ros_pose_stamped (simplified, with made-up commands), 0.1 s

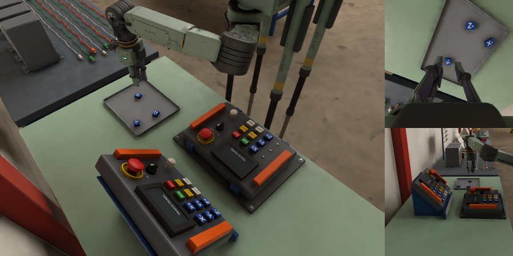R 627 -151 108, -1 0 -100, 89 45 -1, 27. Base. Camera 962 545 716, -41 -49 -77, -74 67 -3
pose: {position: {x: 0.6267, y: -0.1509, z: 0.1078}, orientation: {x: -0.526, y: -0.851, z: 0.001, w: 0.005}}
gripper: {position: 0.0275}
base: {forward: 0.0000, left: 0.0000, turn_left: 0.000}

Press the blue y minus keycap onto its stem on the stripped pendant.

pose: {position: {x: 0.6344, y: -0.1705, z: 0.0778}, orientation: {x: -0.518, y: -0.855, z: -0.001, w: 0.001}}
